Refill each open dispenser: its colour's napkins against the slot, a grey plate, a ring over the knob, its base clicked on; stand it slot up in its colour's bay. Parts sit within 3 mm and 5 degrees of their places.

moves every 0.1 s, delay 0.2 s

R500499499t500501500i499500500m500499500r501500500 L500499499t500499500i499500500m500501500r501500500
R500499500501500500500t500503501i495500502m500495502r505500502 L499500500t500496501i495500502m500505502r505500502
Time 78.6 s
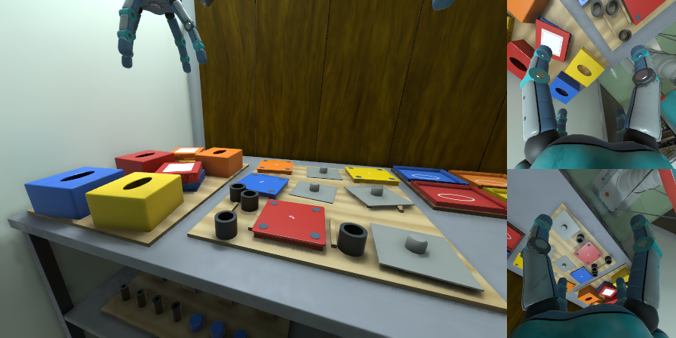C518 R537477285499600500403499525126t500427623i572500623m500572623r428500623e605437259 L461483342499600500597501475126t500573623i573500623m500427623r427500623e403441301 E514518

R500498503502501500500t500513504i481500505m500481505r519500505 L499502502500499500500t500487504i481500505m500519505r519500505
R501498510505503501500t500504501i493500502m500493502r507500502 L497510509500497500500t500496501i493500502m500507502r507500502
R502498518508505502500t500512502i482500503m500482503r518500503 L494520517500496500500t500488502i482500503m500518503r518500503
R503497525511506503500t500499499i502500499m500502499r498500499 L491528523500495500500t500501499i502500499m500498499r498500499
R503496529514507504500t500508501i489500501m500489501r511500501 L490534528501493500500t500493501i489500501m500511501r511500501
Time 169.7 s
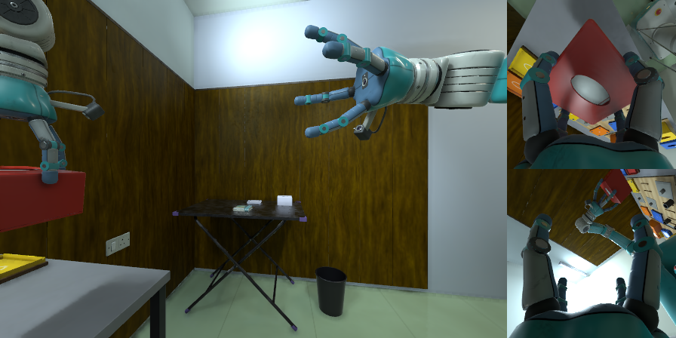C500 R522469320400500500500497400126t500427623i573500623m500573623r427500623e628484272 L412503319488599502599512491110t500562625i563500624m500439625r436500624e370462266 E500500

L468510499501501505500i438504489r562504490
L468510499501501504500i438504489r562504490
L467510499501501503500i438504489r562504490
L467510499501501503500i438504489r563504490
L467509498501501503500i438504489m500556491r563504490
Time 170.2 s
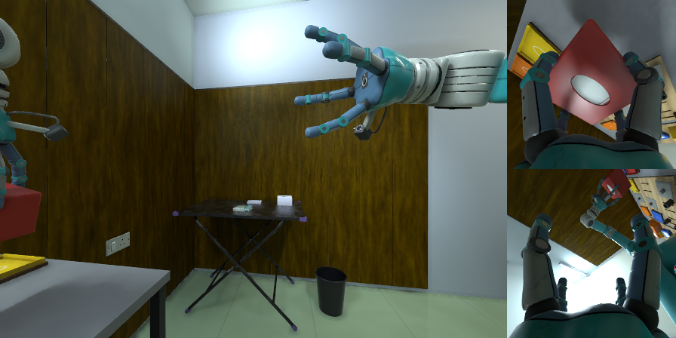C500 R522469320400500500500497400126t500427623i573500623m500573623r427500623e628484272 L393510319476597504597524489110t500562625i563500624m500439625r436500624e365464258 E500500

L468509498501501503500i438504489r563504490
L467510499501501504500i438504489r563504490
L467510499501501504500i438504488r563504489
L468510499501501503500i438504488r563504489
L468510498500501502500i438504488r563504489
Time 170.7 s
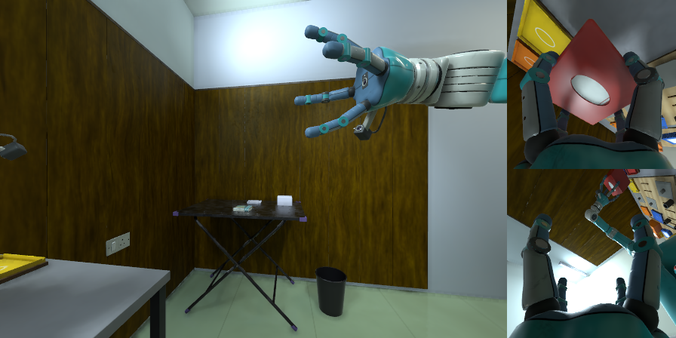C500 R522469320400500500500497400126t500427623i573500623m500573623r427500623e628484272 L375517319471595506595530488110t500562625i563500624m500439625r436500625e361466250 E500500

L467509498500501501500i438504488r563504489
L467509499499501496500i438504488r563504489
L466510499498501489500i438504488r563504489
L466512499497501485500i438504488r563504489
L467516499497501484500i438504488r563504489e500506505
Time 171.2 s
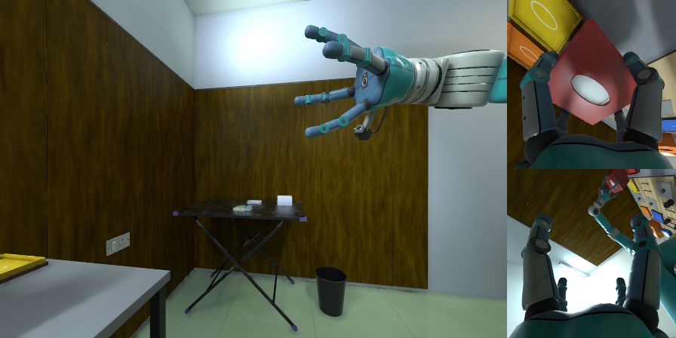C500 R522469320400500500500497400126t500427623i573500623m500573623r427500623e628484272 L355524318476597505596524485110t500562625i563500624m500439625r436500625e358467244 E500500

L473521500497501486500i438504488r563504489e502507510
L480525500498501489500i438504489r563504489e502511510
L489521500499501494500i438504489r563504489e501512508
L495513499i438504488r563504489
L499504499500500500500i438504488r563504489
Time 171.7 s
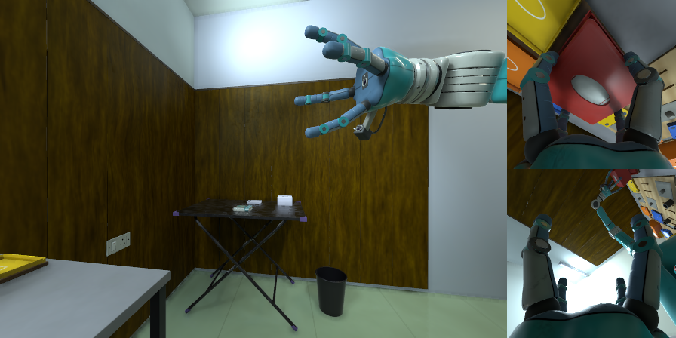C500 R522469320400500500500497400126t500427623i573500623m500573623r427500623e628484272 L342536318499600500599501483110t500562625i563500624m500439625r436500625e358472248 E500500

Li438504488r563504489
Li438504489r563504489
Li438504488r563504489
Li438504488r563504489
Li438504488r563505489
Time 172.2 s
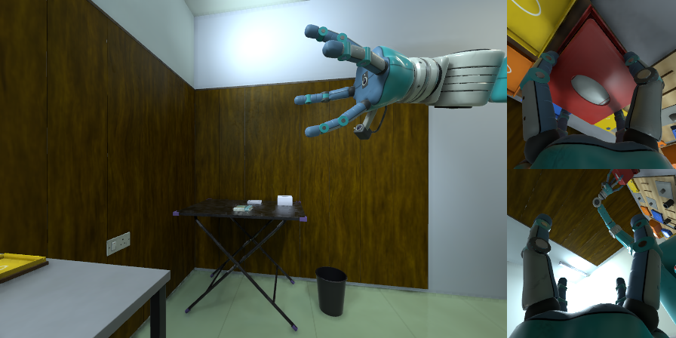C500 R522469320400500500500497400126t500427623i573500623m500573623r427500623e628483272 L342538318500600500599500483110t500562625i563500624m500439625r436500625e358473249 E500500

Li438504488m500555491r563505489
Li438504488r563505489
Li438504488r563505489
Li438505488r563505489
Li438505488r563505489
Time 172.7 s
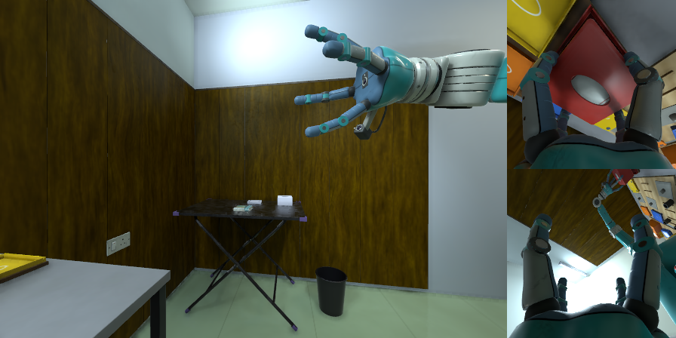C500 R522469320400500500500497400126t500427623i573500623m500573623r427500623e628483272 L342538318499600500599501483110t500562625i563500624m500439625r436500625e358473249 E500500

Li438505488r563505489
L501497499i438505488r563505489
Li438505488r563505489
Li438505488r563505489
Li438505488r563505489
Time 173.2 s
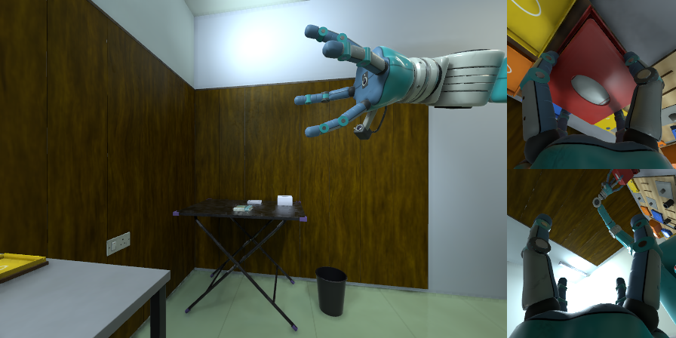C500 R522469320400500500500497400126t500427623i573500623m500573623r427500623e628484272 L342538318499600500599501483110t500562625i563500624m500439625r436500625e358473248 E500500

L500498500i438505488r563505489
L501499501i438505488r563505489
L503501502i438505488r563505489
L505504502500500499500i438505488r563505489
L505507502i438505488r563505489
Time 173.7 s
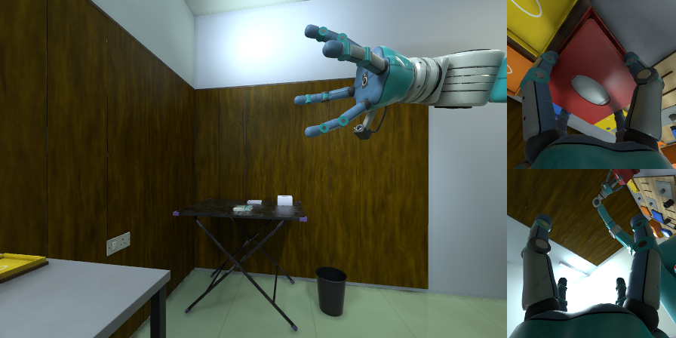C500 R522469320400500500500497400126t500427623i573500623m500573623r427500623e628484272 L342538319499600500599501483110t500562625i563500624m500439625r436500625e358473249 E500500

L502508501500499500500i438505488r563505489
L500507500i438505488r563505489
L500504499i438505488r563505489
L500501499i438505488r563505489
L499499498i438505488r563505489
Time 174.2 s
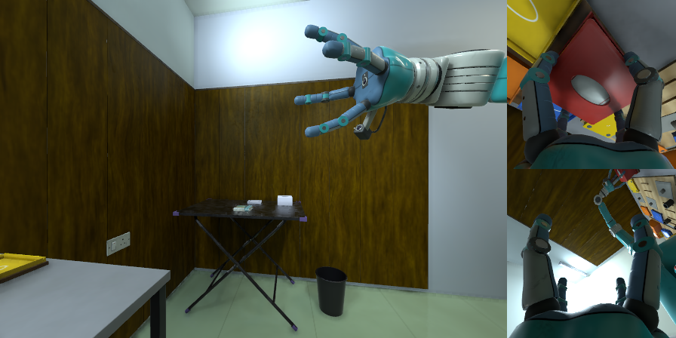C500 R522469320400500500500497400126t500427623i573500623m500573623r427500623e628484272 L343543320500600500599500484110t500562625i563500624m500439625r436500625e359475250 E500500

L498499497i438505488r563505489
Li438505488r563505489
L499500498i438505488r563505489
Li438505488r563505489
Li438505488r563505489
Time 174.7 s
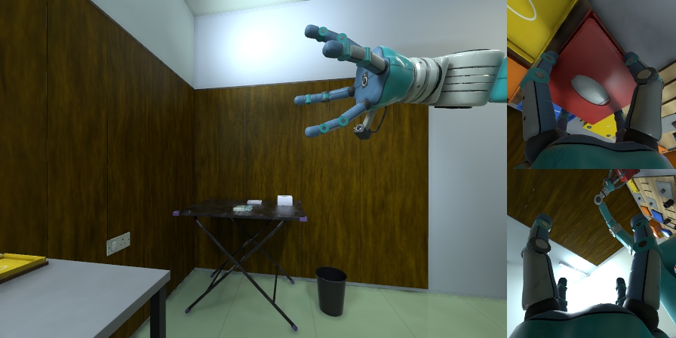C500 R522469320400500500500497400126t500427623i573500623m500573623r427500623e628484272 L343543319500600500599500484110t500562625i563500624m500439625r436500625e359475250 E500500

Li438505488r563505489
Li438505488m500554492r563505489
Lt500472501i454503498m500539499r546503498
L499499499t500492501i487501502m500512501r514501502
L500498499t500501500i501500500m500499500r499500500
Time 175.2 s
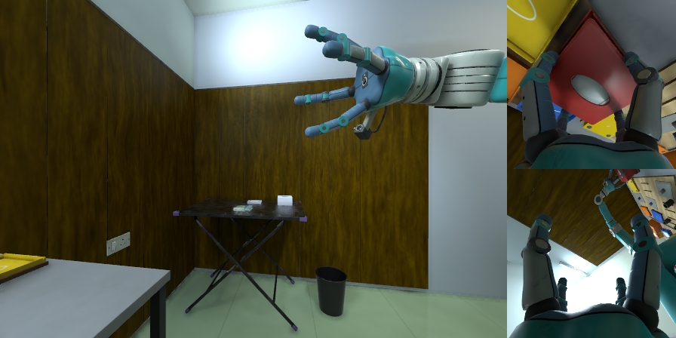C500 R522469320400499500500497400126t500427623i573500623m500573623r427500623e628484272 L343543319500600500599500484110t500562625i563500624m500439625r436500625e359475250 E500500

Lt500502500i502500500m500498500r498500500
Lt500503501i503500501m500497501r497500501
Lt500504500i503500501m500496501
L500497500t500507499i504500500m500495500r497500500
L500494500i503500499m500495499r497500499
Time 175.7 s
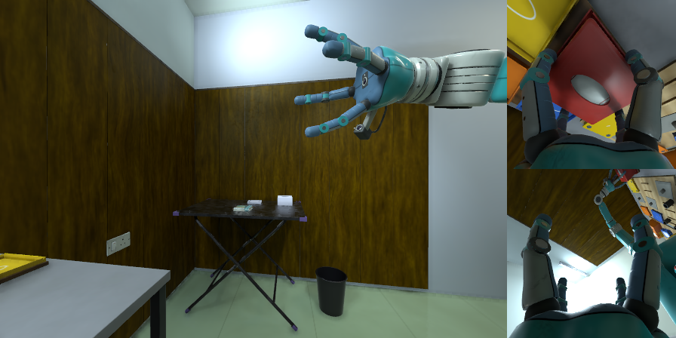C500 R522469320400500500500497400126t500427623i573500623m500573623r427500623e628484272 L343543319500600500599500484118t500566625i568500624m500435625r432500625e359475250 E500500

L500488499i503500499
L500478499m500497499r497500499
L500473499m500498499
L500478499m500498499
L500486499
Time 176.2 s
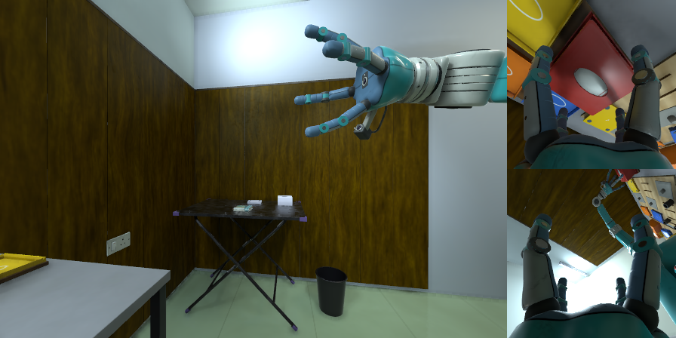C500 R522469320400500500500497400126t500427623i573500623m500573623r427500623e628484272 L343536319500600500599500484126t500573623i572500624m500429624r428500624e359474250 E500500

R500499499
hold
hold
hold
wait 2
L500500500
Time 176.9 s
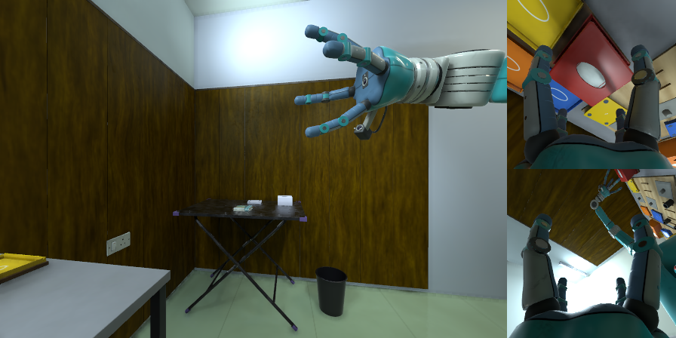C500 R522469320400500500500497400126t500427623i573500623m500573623r427500623e628484272 L343532319500600500599500484126t500573623i573500624m500427623r427500623e359472249 E500500

hold
hold
hold
R499499499 L499498499 B499499501
B491499509
B477499523
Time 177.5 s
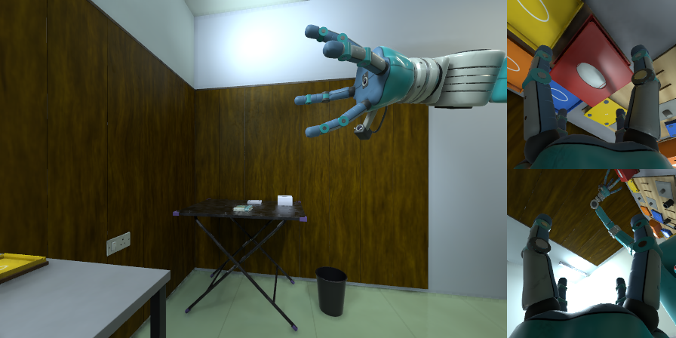C500 R522469320400500500500497400126t500427623i573500623m500573623r427500623e628484272 L343532320500600500599500484126t500573623i573500624m500427623r427500623e359472249 E500500

R499496494501500500500 L498497494 B463500531
B452501539
R500498498 L501498498 B446501552
L499499499 B444502560
R499499500 L499499499500500499500 B446503563
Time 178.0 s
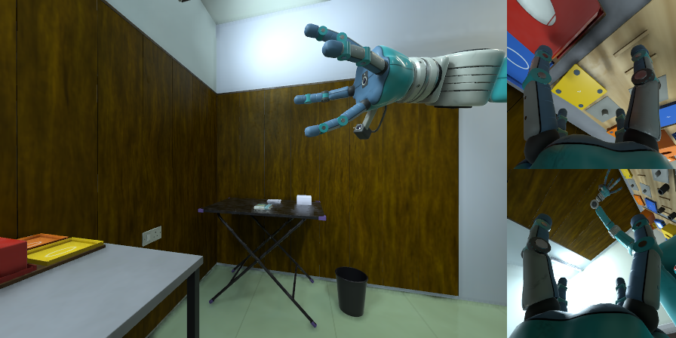C500 R521469320400499500500497400126t500427623i573500623m500573623r427500623e629484273 L343532319500600500599500484126t500573623i573500624m500427623r427500624e359472255 E500500

B453504561
B464505555
B477506546
L501500503
hold
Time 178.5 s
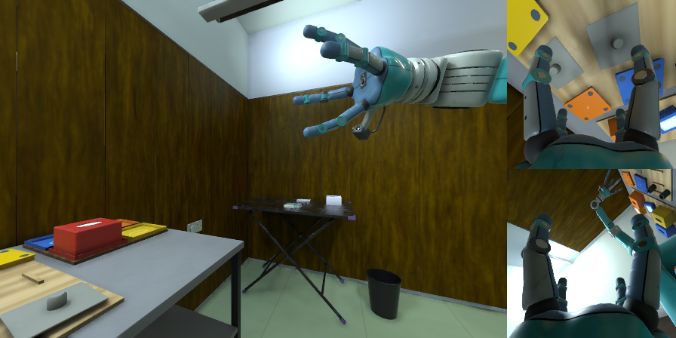C500 R521469320400500500500497400126t500427623i573500623m500573623r427500623e628484273 L342532319501600500599499484126t500573623i573500624m500427623r427500624e359472252 E500500

R501500502
R503499499 L503498501
hold
hold
hold
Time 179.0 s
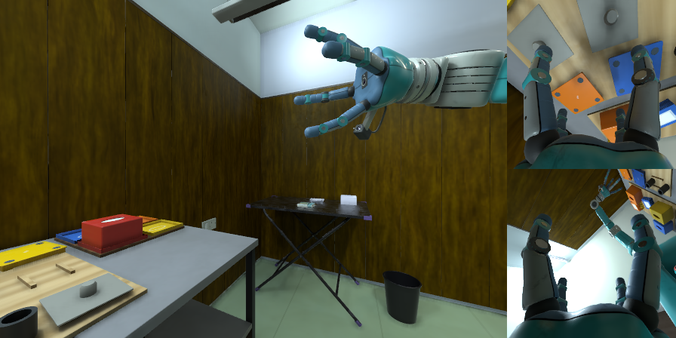C500 R522469320400499500500497400126t500427623i573500623m500573623r427500623e628484272 L343532319501600500599499484126t500573623i573500624m500427623r427500624e359472249 E500500

hold
hold
hold
L499494498500499500500t500498500i499500500m500501500r501500500 B500500500
L496489494500497500500t500492502i488500503m500512503r512500503
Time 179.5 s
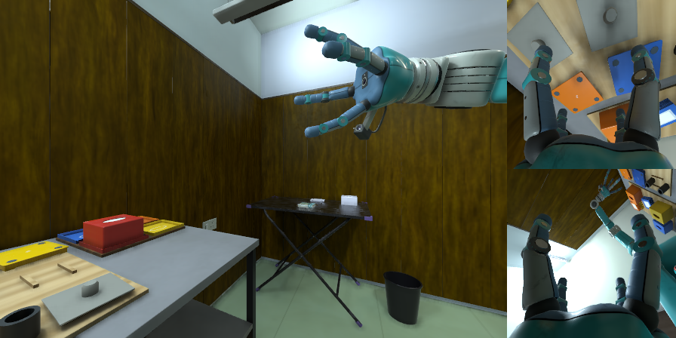C500 R522469320400499500500497400126t500427623i573500623m500573623r427500623e628484272 L343532320501600500599499484126t500573623i573500624m500427623r427500624e359472250 E500500

L490482483500493500500t500497500i497500500m500503500r503500500
L485481476500488500500t500492502i487500503m500513503r513500503
L480488470500484500500t500502499i504500498m500496498r496500498
L477496463500482500500t500494502i491500502m500509502r509500502
L476501462500482500500t500504498i507500497m500493497r493500497
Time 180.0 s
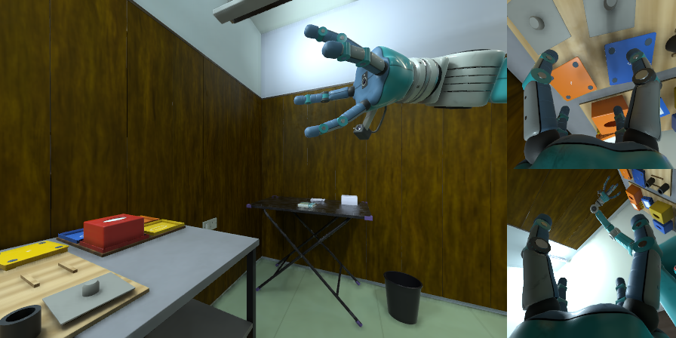C500 R522469320400499500500497400126t500427623i573500623m500573623r427500623e628484272 L338525312501600500600499498116t500566625i564500626m500436625r436500626e357469243 E500500

L475503463500482500500m500495498r495500498
L476503463500481500500
L476503463500481500500i504500499
L476503462500482500500
L476503462500482500500
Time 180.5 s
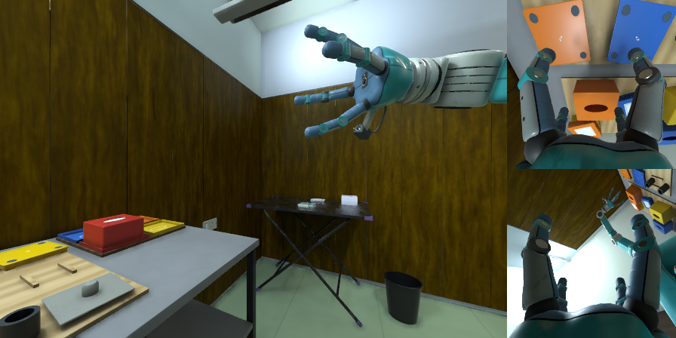C500 R522469320400499500500497400126t500427623i573500623m500573623r427500623e628484272 L324527292500600500594500533124t500569623i569500623m500431623r431500624e355463228 E500500

L476503463500481500500
L476503463500481500500
L475503463499481500500
L476502463499482500500
L476502463500482500500
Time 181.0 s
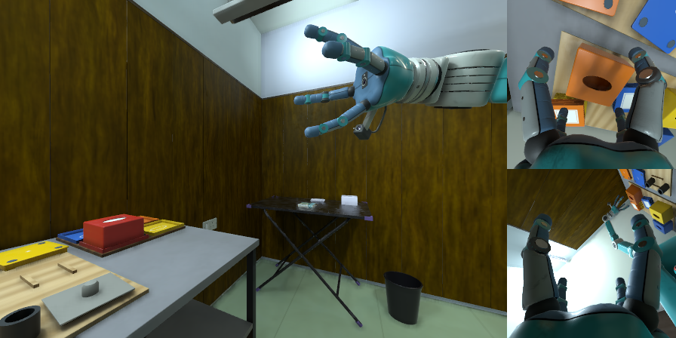C500 R522469320400499500500497400126t500427623i573500623m500573623r427500623e628484272 L311529271500600500577500564126t500570623i570500623m500431623r431500623e357459218 E500500

L476503463500481500500
L476503463500481500500
L476504464500482500500
L476507463500482500500
L477512465500483500500
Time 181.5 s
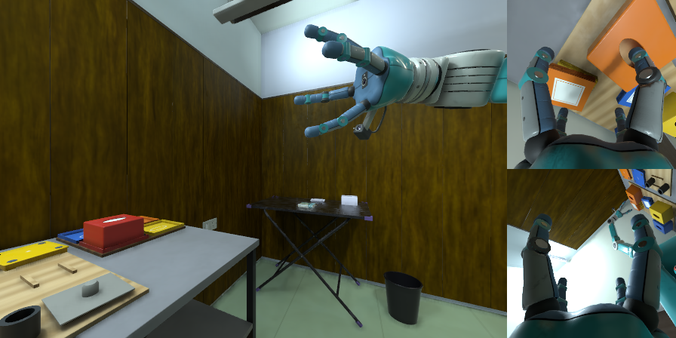C500 R522469320400499500500497400126t500427623i573500623m500573623r427500623e628484272 L298531251500600500550500587126t500570623i570500623m500431623r431500623e357457215 E500500

L481518472500486501500
L486521479500489501500
L493517488500494500500
L497510495
hold
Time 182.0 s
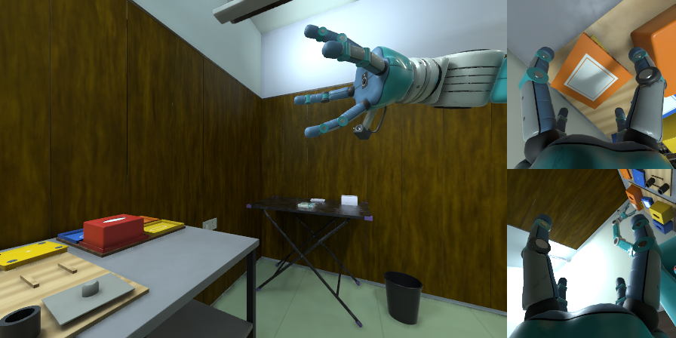C500 R522469320400500500500497400126t500427623i573500623m500573623r427500623e628484272 L288540236500600500525500597126t500570623i570500623m500431623r431500623e355463218 E500500

hold
L501499500
hold
hold
hold
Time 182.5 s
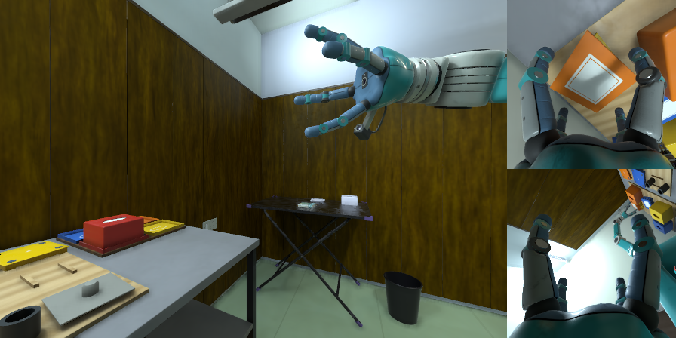C500 R522469320400499500500497400126t500427623i573500623m500573623r427500623e628484272 L288541235500600500525500597126t500570623i570500623m500431623r431500623e354465219 E500500

hold
L500499500
hold
hold
L500499500
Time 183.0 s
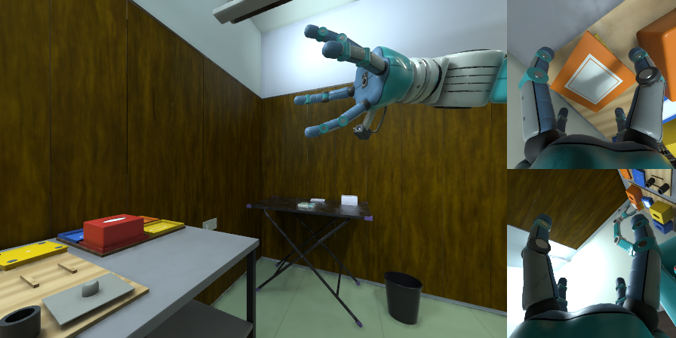C500 R522469320400499500500497400126t500427623i573500623m500573623r427500623e628484272 L288541235500600500525500597126t500570623i570500623m500431623r431500623e355465219 E500500

hold
hold
L501501500
L502503500499499500500
L502505499499499501500
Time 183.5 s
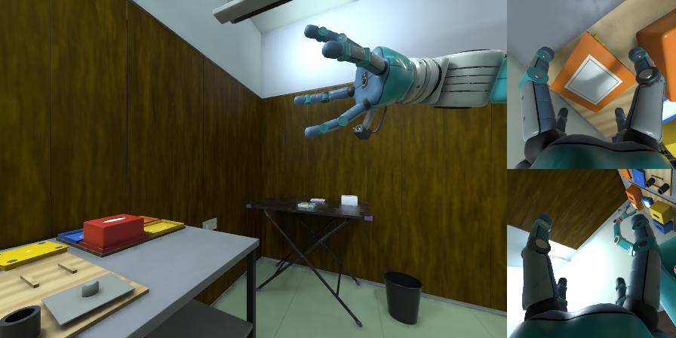C500 R522469320400499500500497400126t500427623i573500623m500573623r427500623e628484272 L288542236500600500525500597126t500570623i570500623m500431623r431500623e354465219 E500500

L501508499
L500509499
L500509500
L500506499
L500503499
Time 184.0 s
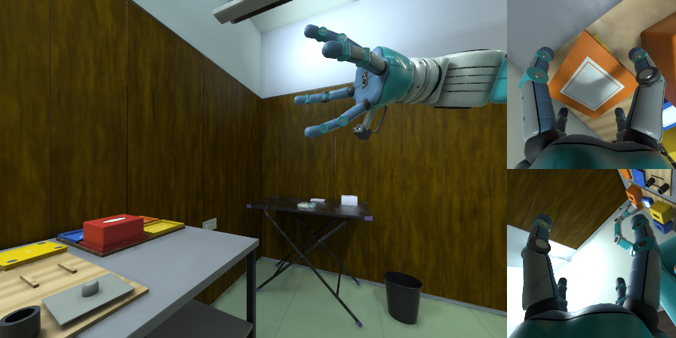C500 R522469320400499500500497400126t500427623i573500623m500573623r427500623e628484272 L288546236499600499524501597126t500570623i570500623m500431623r431500623e354466220 E500500

hold
hold
Lt500495500i496500500m500504500r504500500
Lt500487500i488500500m500512500r512500500
Lm500512500
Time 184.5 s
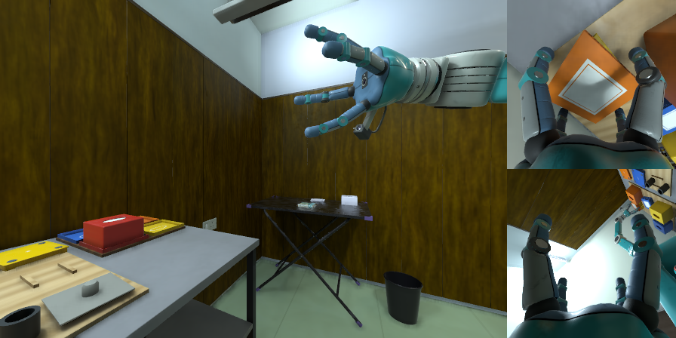C500 R522469320400499500500497400126t500427623i573500623m500573623r427500623e628484272 L288548235499600499524501597125t500570623i570500623m500431623r431500623e354467220 E500500

Lt500491500i489500500m500510500r510500500
Lt500498501i496500500m500500499r504500500
Lt500504501m500505501r504500501
Lt500498501i490500501m500512501r511500501
Lt500492502i482500501m500520501r519500501
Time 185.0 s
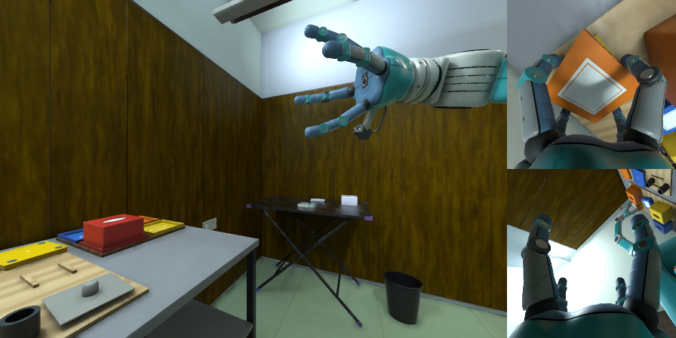C500 R522469320400499500500497400126t500427623i573500623m500573623r427500623e628484272 L288548235499600499524501597105t500559623i559500623m500440623r441500623e354467220 E500500

Li481500501m500519501r519500501
Lt500491501
hold
Lm500519500r517500500
hold
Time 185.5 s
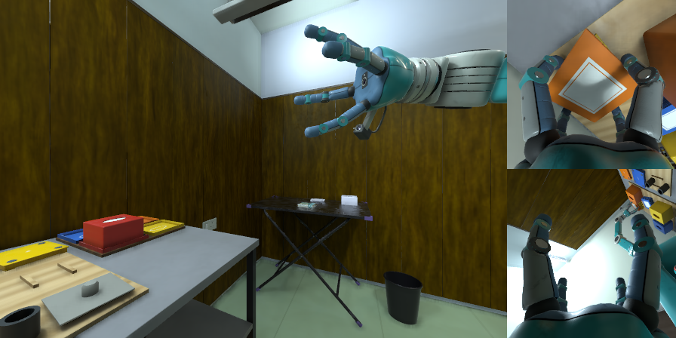C500 R522469320400499500500497400126t500427623i573500623m500573623r427500623e628484272 L288548235499600499524501597103t500559624i556500624m500443623r444500624e354467220 E500500

Rt500503500i497500500m500497500r503500500
R496498499499500500500t500505501i494500502m500494502r506500502 L501494500
R492498499498500500500t500503500i498500500m500498500r502500500 L502487500
R484497499497501500500t500504501i494500502m500495502r505500502 L508475503500498498500
R478496499495501500500t500499499i501500499m500502499r498500499 L517466506500496496500
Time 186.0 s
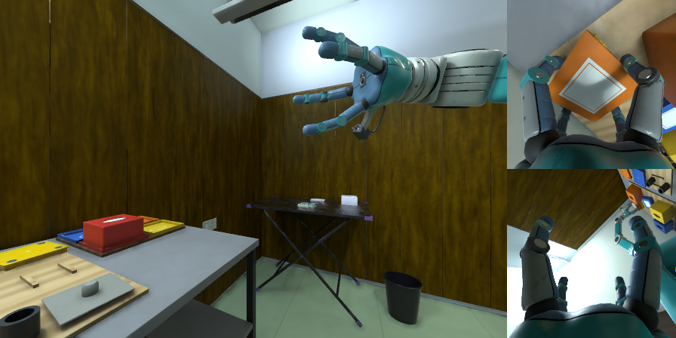C500 R520469320400499500500496400124t500431624i569500624m500569624r431500624e627483273 L289545236499600499524501597102t500559624i556500624m500444623r445500624e354465219 E500500

R481496499496500500500t500504501i494500501m500494501r506500501 L530468511500493493500e509478478
R489497499497500499500t500498499i503500498m500502498r498500498 L541474516499490491500e509481478
R495498500i503500499m500502499r498500499 L546479518499489490500
R499499500 L548482519498489489500
L549483520498488488500
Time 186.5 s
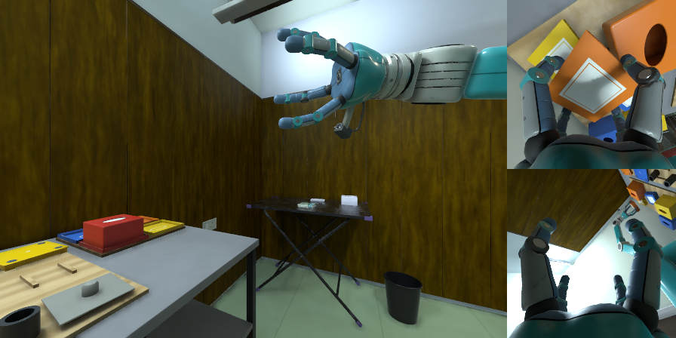C500 R512468319400500500500489401121t500432624i567500624m500566624r434500624e623481277 L304531242510599499512500599102t500559624i556500624m500444623r445500624e358456211 E500500

L548483519498488489500
L548483519497489489500
L548483519497489489500
L548484519496489489500
L548484520496489488500e502498496
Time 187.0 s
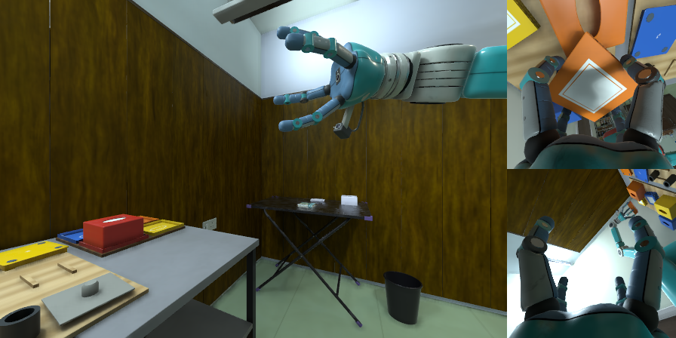C500 R512468320400500500500489401126t500430623i570500623m500570623r430500623e623481277 L331523253530595498490505599101t500558624i555500624m500444623r445500624e363449205 E500500

L548483520496489488500e501500496
L548483519495489489500
L548483519494490489500
L548483519494490489500
L548484519494490489500
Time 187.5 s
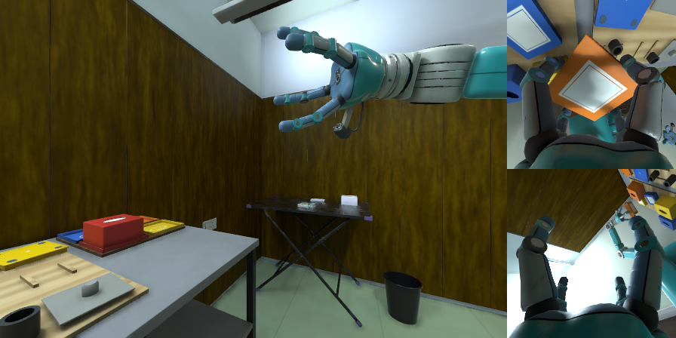C500 R512468320400500500500489401126t500430623i570500623m500570623r430500623e623481277 L358514264549587499472517595100t500558624i555500624m500445624r445500624e364447203 E500500

L547484519494490489500
L548483520493491489500
L548483519492491489500
L548484519492491489500
L548484519492491489500
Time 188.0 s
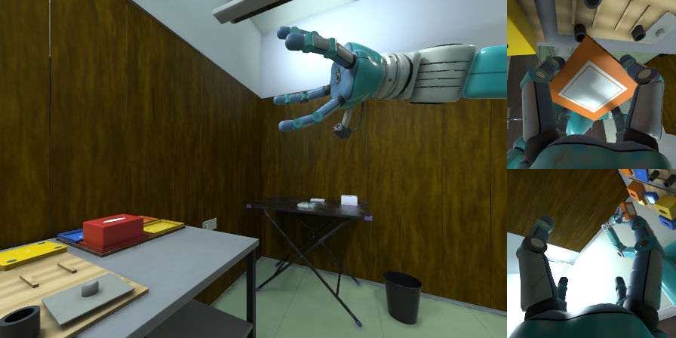C500 R512468320400500500500489401126t500430623i570500623m500570623r430500623e623481277 L385505275565576499461535585100t500558624i555500624m500445624r446500624e363447206 E500500

L548483519492492489500
L548483519492493489500
L548484519491493489500
L548484519491493489500
L548484519490493489500
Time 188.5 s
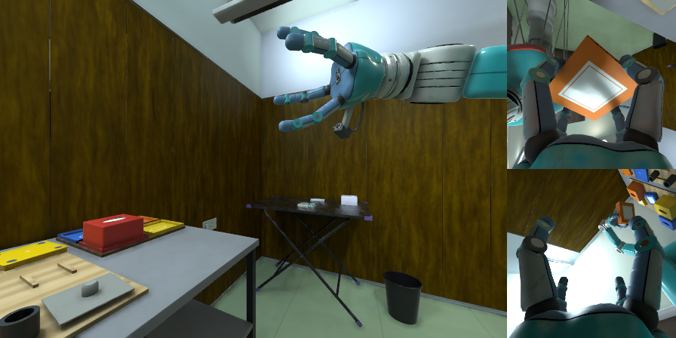C500 R512468320400500500500489401126t500430623i570500623m500570623r430500623e623481277 L415496287581559499458558570099t500558624i555500624m500445624r446500624e359454217 E500500

L548483519490493489500
L548483519490494489500
L548483519490494489500e500521539
L548484520489495489500e505518543
L549484519489495489500
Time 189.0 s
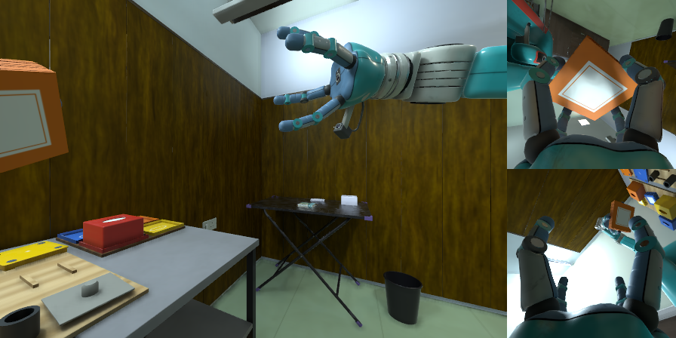C500 R512468320400500500500489401126t500430623i570500623m500570623r430500623e623481277 L439488297590543499464576554099t500558624i554500624m500445624r446500624e356464232 E500500

L548484519489496489500
L548484519489496490500
L548484519489496490500
L548484519489497489500
L548484519489498489500
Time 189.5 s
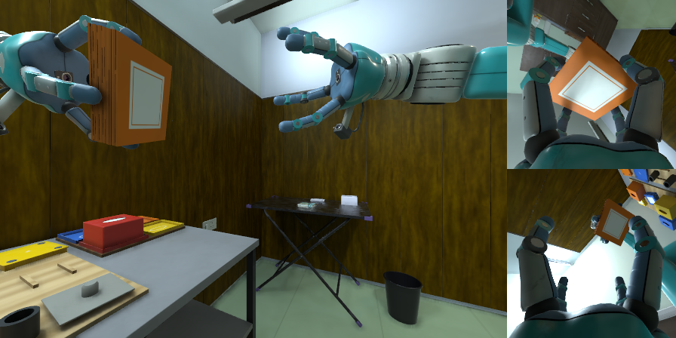C500 R512468320400500500500489401126t500430623i570500623m500570623r430500623e623481277 L466479308597524499477591533099t500558624i554500624m500445624r446500624e362473256 E500500

L548484519489498489500
L544485517490498490500
L538487514491499492500
L526490509494499494500
L514494505497499497500
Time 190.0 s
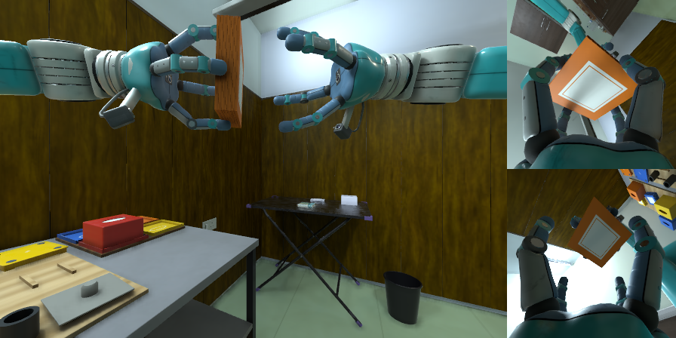C500 R512468320400500500500489401126t500430623i570500623m500570623r430500623e623481277 L492471318600505500495599513099t500558624i554500624m500445624r446500624e377479278 E500500

hold
L501498499
hold
hold
hold
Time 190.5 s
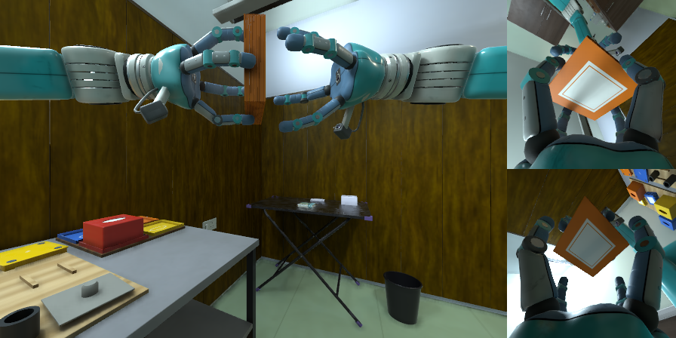C500 R512468320400500500500489401126t500430623i570500623m500570623r430500623e623481277 L498469321600501500499600509099t500558624i554500624m500445624r446500624e384480283 E500500

hold
hold
L499498498
L499498497
Li487500500
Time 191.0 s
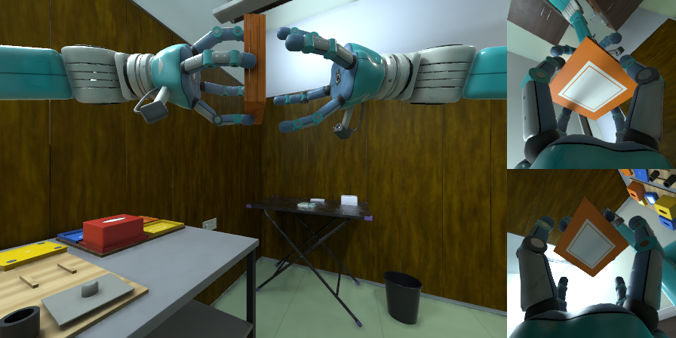C500 R512468320400500500500489401126t500430623i570500623m500570623r430500623e623481277 L498469321600501500499600509099t500558624i554500624m500445624r446500624e384480283 E500500

hold
hold
R498498499
R495498499
R490498500499500500500
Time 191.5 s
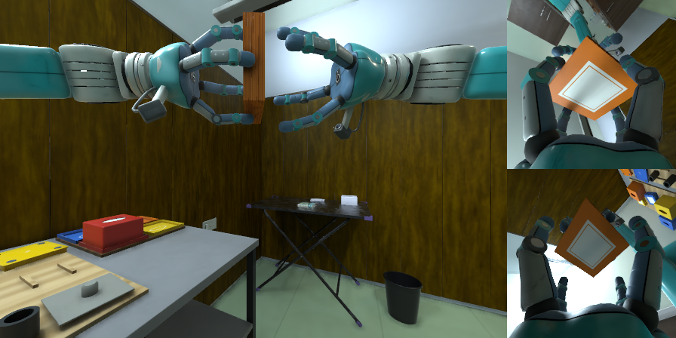C500 R512468320400500500500489401126t500430623i570500623m500570623r430500623e623481277 L497469320600501500499600509099t500558624i554500624m500445624r446500624e383479283 E500500

R486499500
R485499500
R487499499
R491498499
R495498499
